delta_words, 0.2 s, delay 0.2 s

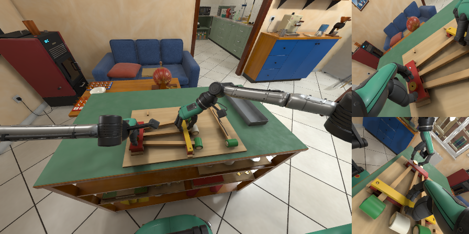R 52 428 356, -5 100 -1, -99 -5 -15, 18, tips 14 30 124, 24 63 125, 6 63 125, -10 43 56, -22 42 51. L -160 411 284, 0 100 3, 24 3 -97, 36, tips 15 -21 124, 24 -72 125, 6 -72 125, -10 -40 66, -21 -39 59. Base. Head -8 37. Camera 484, 1 71 71, 100 -2 0

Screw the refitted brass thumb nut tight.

R down 1 tipaway 0 close 14t502509498i499495499m500496498r500500500l501499501 L down 1 away 2 tipnear 1 ccw 55 tipleft 1 open 1t500500500m500500500r500500499l500500500 B500500500
